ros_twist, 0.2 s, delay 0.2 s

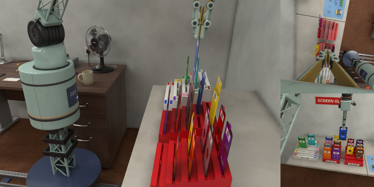R 784 -406 425, -4 -1 -100, -100 -1 4, 0. Base. Camera 730 -1137 535, -16 90 -40, 99 17 0

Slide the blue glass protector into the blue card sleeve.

twist: {linear: {x: 0.069, y: 0.220, z: 0.055}, angular: {x: 0.00, y: 0.00, z: 0.00}}
gripper: {position: 0.000}
cmd_vel: {linear: {x: 0.000, y: 0.000}, angular: {z: 0.00}}
